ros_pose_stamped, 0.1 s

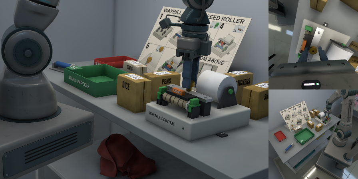R 362 -287 123, 0 1 -100, 99 13 0, 36. Base. Camera -580 -784 399, 78 56 -28, 59 -80 5
pose: {position: {x: 0.3622, y: -0.2869, z: 0.1234}, orientation: {x: -0.660, y: -0.752, z: -0.001, w: 0.003}}
gripper: {position: 0.0361}
base: {forward: 0.0000, left: 0.0000, turn_left: 0.000}

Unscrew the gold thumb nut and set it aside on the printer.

pose: {position: {x: 0.3624, y: -0.2869, z: 0.1237}, orientation: {x: -0.841, y: -0.541, z: 0.000, w: 0.004}}
base: {forward: 0.0001, left: 0.0000, turn_left: 0.000}
